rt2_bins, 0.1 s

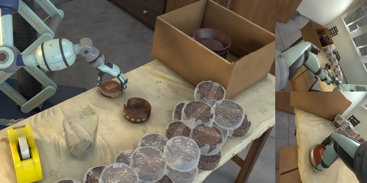R 518 -421 32, -1 -1 -100, 100 8 -1, 87, tips 15 -2 125, 21 99 126, 4 101 125, -13 98 122. L 442 45 363, 5 -99 -12, -92 -10 39, 96, tips 15 12 123, 21 -106 124, 4 -106 125, -13 -107 122. Camera 630 -1626 1061, 0 75 -66, 99 7 9

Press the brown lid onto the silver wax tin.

0 128 128 128 128 128 128 0 126 118 126 128 132 126 128 132 126 128 131 126 128 128 128 128 128 128 0 128 128 128 128 128 128 128 128 128 128 128 128
